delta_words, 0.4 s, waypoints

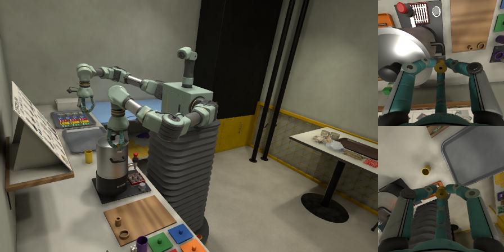R -588 493 1385, 0 100 0, 38 0 92, 20, tips 0 -17 146, 16 9 146, -15 8 146. L -269 504 983, 3 100 2, 86 -2 -52, 20, tips 0 18 146, 16 -9 146, -15 -9 146. Base. Camera 1573, 4 35 94, 99 -12 0

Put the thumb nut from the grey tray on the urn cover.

R right 81 up 18 near 90 ccw 58 close 15t500514493i480489488m520489488 L right 0 close 15t501486493i480511487m517508491 B500500500
